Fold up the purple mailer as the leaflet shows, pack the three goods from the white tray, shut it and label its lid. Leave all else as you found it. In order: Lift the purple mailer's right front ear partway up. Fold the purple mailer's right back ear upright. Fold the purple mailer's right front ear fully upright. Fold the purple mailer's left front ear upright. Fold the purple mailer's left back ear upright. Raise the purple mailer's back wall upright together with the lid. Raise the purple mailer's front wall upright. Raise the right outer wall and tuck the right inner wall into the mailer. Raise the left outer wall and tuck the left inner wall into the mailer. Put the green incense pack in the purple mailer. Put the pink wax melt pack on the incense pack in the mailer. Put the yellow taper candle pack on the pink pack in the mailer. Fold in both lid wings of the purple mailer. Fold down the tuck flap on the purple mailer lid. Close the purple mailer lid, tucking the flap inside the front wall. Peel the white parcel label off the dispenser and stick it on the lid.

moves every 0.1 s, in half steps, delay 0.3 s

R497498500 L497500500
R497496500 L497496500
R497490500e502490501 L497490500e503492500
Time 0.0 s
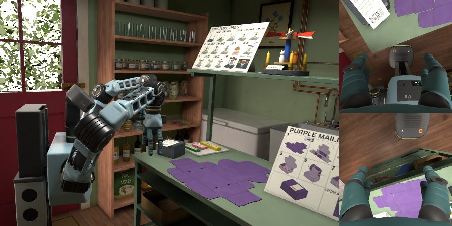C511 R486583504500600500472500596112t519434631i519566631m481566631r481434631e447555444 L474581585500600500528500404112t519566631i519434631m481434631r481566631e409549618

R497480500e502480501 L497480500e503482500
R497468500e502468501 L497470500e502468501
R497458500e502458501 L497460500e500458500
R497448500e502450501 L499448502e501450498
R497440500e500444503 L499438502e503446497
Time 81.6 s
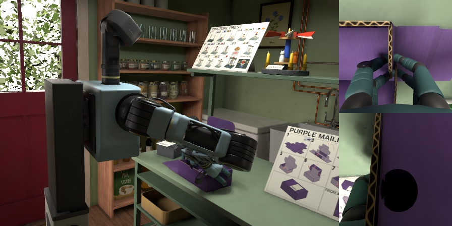C511 R562622524562566542446497584012t518482629i519510627m481510630r481483629e551562431 L529627561505600502446501584000t518501630i519488629m481494626r481507626e458564593

Rt501500501i500505501r500498501
R505518497i500503501
R505520497
R505522497
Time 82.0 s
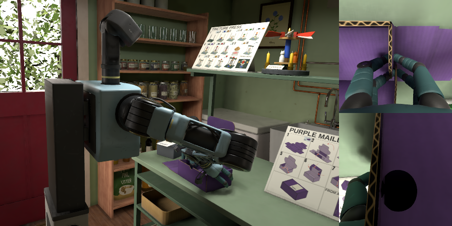C511 R562622524561567542446497584042t518470630i519527630m481529630r481471630e551561431 L529627561505600502446501584000t518501630i519488629m481494626r481507626e458564593

hold
R505524497
hold
hold
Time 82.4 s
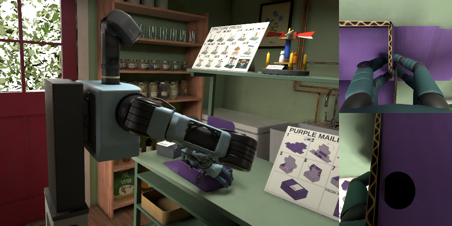C511 R562622524561567542446497584044t519470631i519530631m481530631r481469631e551562431 L529627561505600502446501584000t518501630i519488630m481494626r481507626e458564593

R507514498
R507502498506498487500
R506490500501498490500
R503478500495498496500
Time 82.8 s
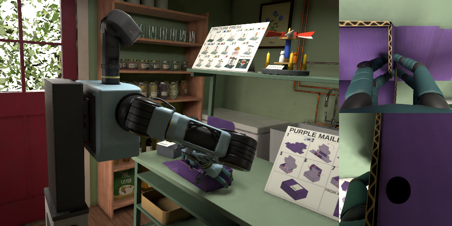C511 R562622523561568542446497584044t519470631i519530631m481530631r481469631e551561431 L529627561505600502446501584000t518501630i519488630m481494626r481507626e458564593

R498468499489500509500
R493458496481500525500
R488452492469500545500e513444509
R484446491460500558500
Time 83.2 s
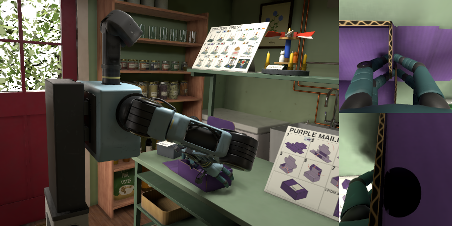C511 R562621523562567541445499584044t519470631i519530631m481530631r481469631e551561432 L530627561505600502446501584000t518501630i519488629m481494626r481507626e458564593

R485456495468498549500
R487474499482498530500
R493490502
hold
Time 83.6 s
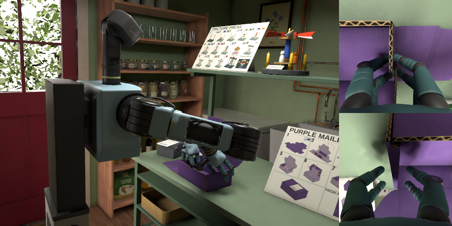C511 R561614521546584529446501584044t519470631i519530631m481530631r481469631e553553433 L530627561505600502446501584000t518501630i519488629m481494626r481507626e458564593

hold
hold
R488488495484494521500 L497508503t500493496i500509497m500506497r500494497
R478474492470486538500 L497502503t500501500i500501500m500501500r500501500
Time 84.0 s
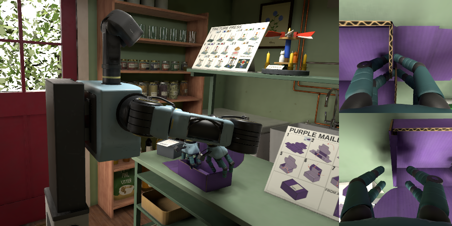C511 R559611521534591522445500583044t519470631i519530631m481530631r481469631e553550434 L530627561505600502446501584000t518501630i519488629m481494626r481507626e458564593

R470468495465466541500 Lt500502500i500498500m500498500r500502500
R469472502470444532500 L499500502t500504500i500496500m500496500r500504500
R472482508476428522500 L499502502t500517501i500489501m500487502r500512502
R474488512483420514500 L499498502t501534501i500473501m500469504r500528504
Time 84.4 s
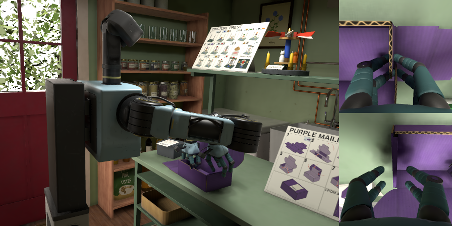C511 R558609520526595516443501582044t519470631i519530631m481530631r481469631e554549436 L530627561504600502446501584000t518502630i519487630m481493626r481508627e458564593

R478494513486418509500 L498484499t501538500i500463500m500470505r500529504
R480498514489418506500 L498468499t501538496i500464497m500479502r500520502
R484500515490418505500e497494534 L498454499t500516498i500487499m500492500r500508500
R486502517492418503500e497492531 L498446499t500500501i500505500m500498500r500502500
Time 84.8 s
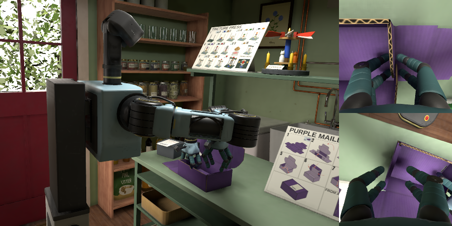C511 R553606521506600506417502555044t519470631i519530631m481530631r481469631e554547441 L530627562504600502446500584020t518515630i519479630m481482628r481519629e458564593

R490508518494416500500 L498446499t500491503i500512502
R494514519497416500500 L497446500t500492502i500510501
R499524520499416502500 L497448503
R501536520500420500500 L495450506496500499500i500503500
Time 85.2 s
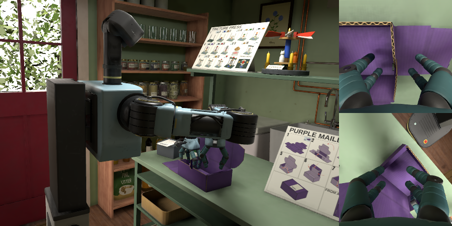C511 R550605524501600501401501510044t519470631i519530631m481530631r481469631e553546446 L529620562504600503446500584079t519546629i519452630m481462630r481538631e458562594

R501560517500438500500 L485456514493500496500
R499580510501458498500 L479462524488500495500
R499580504501478498500 L471476533484498494500e449488528
R497570500 L469486539481498491500
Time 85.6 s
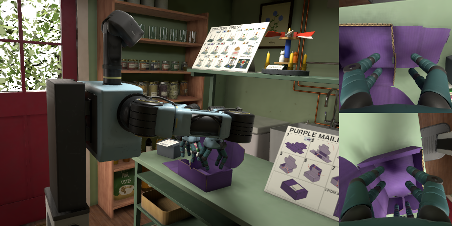C511 R550609527500600500407500462044t519470631i519530631m481530631r481469631e552548451 L529611562504600502446501584061t519539631i519461631m481462631r481538631e458559595

R498556499 L465496541481498491500
R498546499 L465500541478500492500
R500530497 L466500542478500492500
L467502541478500492500
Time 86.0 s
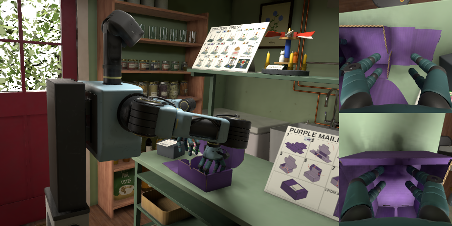C511 R550622529500600500416500445044t519470631i519530631m481530631r481469631e551553453 L525606567508599494446510584061t519539631i519462631m481462631r481538631e450557600

R501510493 L474504533481500491500
R508510488t499500500 L486508522482500490500
R521510473500502500500e506498478 L506510502481502489500
R536510452e510494464 L524510484482502487500
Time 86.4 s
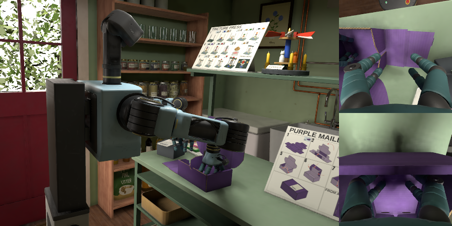C511 R550627529500600500417500445044t519470631i519530631m481530631r481469631e550556454 L520606574513597481447523582061t519539631i519462631m481462631r481538631e438557603

R549510437500504500500t500499500m500501500 L537510466482502487500
R556510427i500501501m500501501 L545510457482502487500
R560510425500504500500 L548512457481502489500
R560510425500504500500m500501501 L548512457481504489500
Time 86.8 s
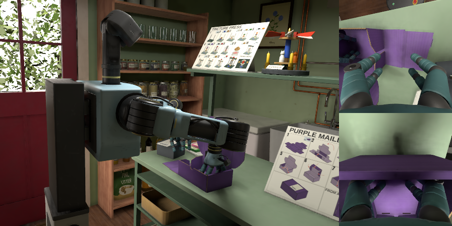C511 R552627526500600500416500445044t518470631i519530631m481530631r481470631e551555451 L519608576519593470449536578061t519539631i519462631m481462631r481538631e433558604

R560510425 L548510460482504487500
R560510425498504499500i500502501 L545510460482502487500
R551510433 L539510468482502487500
R539510446m500502501 L526512480479502487500
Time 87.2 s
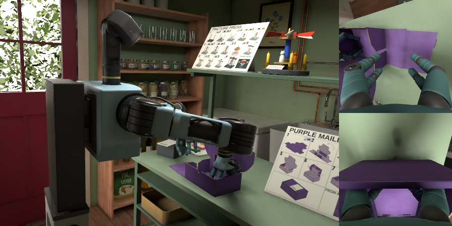C511 R561627515500600500415500447044t518469631i519530631m481530631r481470631e553554441 L527610569525588460453547575061t519539631i519462631m481462631r481538631e438562602

R525512466500502500500t501499501 L503518508470502482500
R513514479 L487526531463500478500
Ri500503501 L481542534469498481500e459528496
L487554521
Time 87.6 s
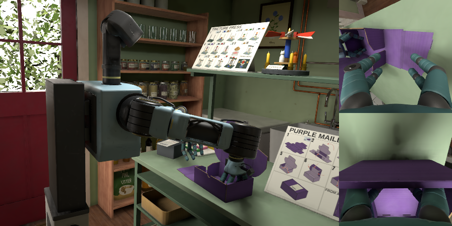C511 R570627505500600500414500448044t518469631i519530631m481530631r481470631e553553432 L534611564530581450459559570061t519539631i519462631m481462631r481538631e441566599

L498544506
hold
hold
hold
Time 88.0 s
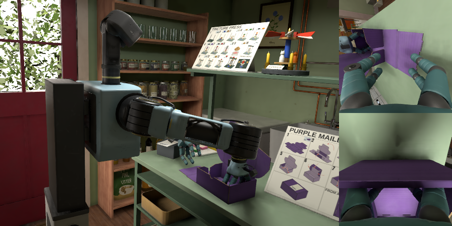C511 R571627503500600500414500449045t519469631i519530631m481530631r481469631e553553431 L532617568538567437465574558061t519539631i519462631m481462631r481538631e435571599

hold
Rt500500499
hold
L504500495
hold
Rm500502500 L504500495
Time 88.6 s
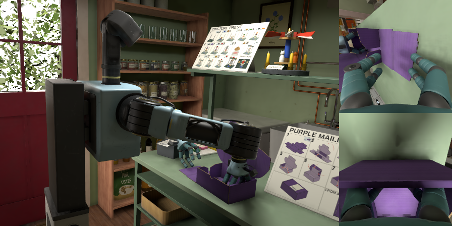C511 R571627503500600500414500449045t519469631i519530631m481531631r481469631e553553431 L532620568539567436465574557061t519539631i519462631m481462631r481538631e435572598

Rt500500501
Lt500499500
hold
Rt499499500i500502500
L499500502
L488500514
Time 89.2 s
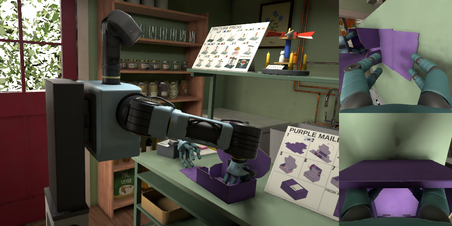C511 R571627503500600500414500449045t519470631i519531631m481531631r481470631e553553431 L532620568538567437465574557061t519539631i519462631m481462631r481538631e436572598

Rm500501501 L486500517
Rt500499501i500502501 L493504505
L506506490
L514506478
L513502479500502500500
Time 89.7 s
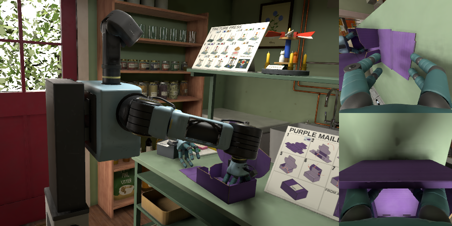C511 R571627503500600500414500449045t518470631i519531631m481531631r481470631e553553431 L531620570538567436465574557060t519538631i519462631m481462631r481538631e434572598

L506496487498502499500
L504488493497502497500
L504478493495500496500
Rr500499500 L505468491493500496500
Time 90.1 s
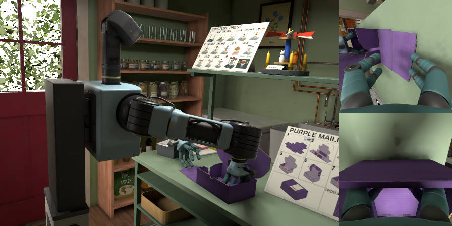C511 R571627503500600500414500449045t518470631i519531631m481531631r481470631e553553431 L532621568538567437465574558060t519538631i519462631m481462631r481538631e435573598

L506458487491500495500
Rt501499500m500500501 L511454481491500495500r500498500
L515450473491500495500t500497500i500504500m500504500r500495500
Ri500501501 L519452466493500496500t500492500i500510500m500510500r500489500
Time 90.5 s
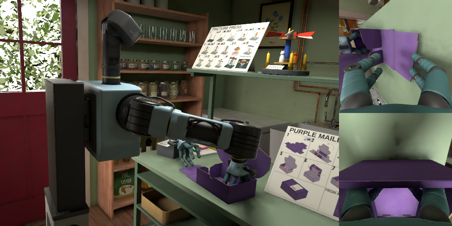C511 R571627503500600500414500449045t518470631i519531631m481531631r481470631e553553431 L532618568539565435467576556062t518540631i519462631m481462631r481540631e435572598

L522456463t500491500i500512499m500512499r500486499e514490502
L523464462t500490500i500511499m500511499r500485499
Ri500499500 L523472462t500494500i500505499m500505499r500491499
Rt499500500 L514484478506500502500t500505501i500490501m500490501r500507501
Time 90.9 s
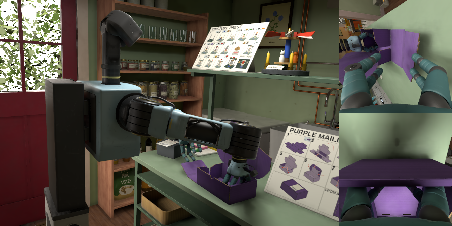C511 R571627503500600500414500449047t519469631i519532631m481530631r481469631e553553431 L533610565540562433469578553059t518540631i519465631m481465631r481540631e435571599

Ri500498500 L496500505519500511500t500507500m500488501
L482520527537500522500r500510501
Ri500497500 L476540540553500533500i500495500
L474550551558500534500
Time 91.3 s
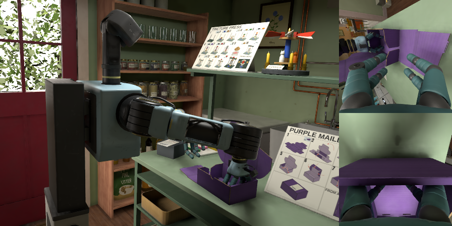C511 R571627503500600500414500449047t519469631i519532631m481531631r481469631e553553431 L537605560541561432469579553041t518531631i519474630m481474630r481527630e438570599

L476544567550500531500
Ri500496500r500501500 L477536581540498524500
L479532588534498519500
Rt500501500 L480536586534500519500
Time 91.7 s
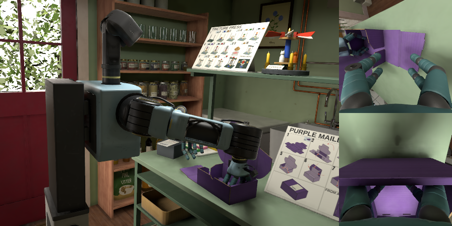C511 R571627503500600500414500449047t519469631i519532631m481530631r481469631e553553431 L533611565529582451458557571059t518538631i519462631m481462631r481537631e441565600

Ri500495500 L487542582538500523500e530484497
Rm500501500 L495546564540500524500
L504544541537500522500
Ri500494500 L510534519528500516500
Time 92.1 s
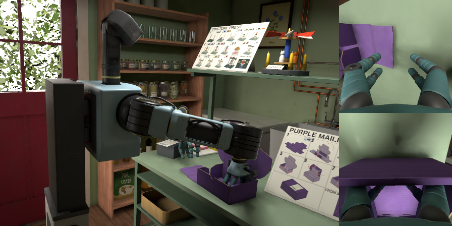C511 R571627503500600500414500449047t519469631i519532631m481530631r481469631e553553431 L529617580519594470452535581060t518538631i519462631m481462631r481538631e443562600

Rr500501501 L509522505518500510500
Rt500501501
Ri500493500 L501502498
hold
